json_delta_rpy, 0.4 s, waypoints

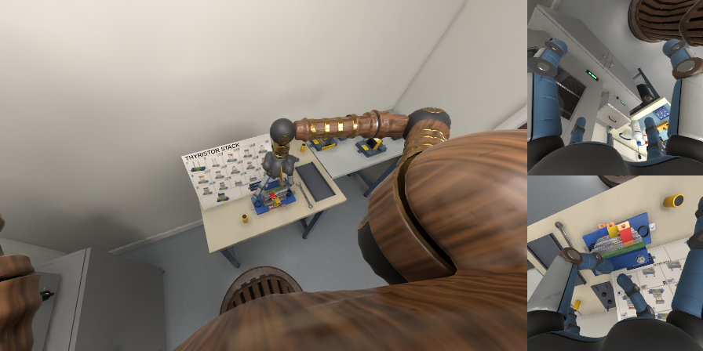R 482 -248 194, 0 0 -100, 91 42 0, 16, tips 0 -18 163, 145 0 159, 0 18 163, -145 0 158. L 128 525 514, 0 0 -100, 0 -100 0, 195, tips 0 110 179, 110 0 179, 0 -110 179, -110 0 179. Base. Head -22 55. Camera 102 -28 854, 53 -22 -82, -38 -93 0

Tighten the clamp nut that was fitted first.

{"right": {"position": {"x": 1.8, "y": 47.7, "z": -6.8}, "rotation": {"roll": -0.1, "pitch": 0.2, "yaw": 17.6}, "thumb": {"thumb_x": 0.0, "thumb_y": 0.3, "thumb_z": -0.1}, "index": {"index_x": 0.7, "index_y": 0.0, "index_z": -0.7}, "middle": {"middle_x": 0.3, "middle_y": -0.3, "middle_z": -0.2}, "ring": {"ring_x": -1.1, "ring_y": 0.0, "ring_z": -1.4}}, "left": {"position": {"x": 0.7, "y": 1.1, "z": -0.2}, "rotation": {"roll": -0.1, "pitch": -0.1, "yaw": 0.0}}, "base": {"forward": 0.1, "left": 0.0, "turn_left": 0.0}, "head": {"pan": 0.1, "tilt": 0.0}}
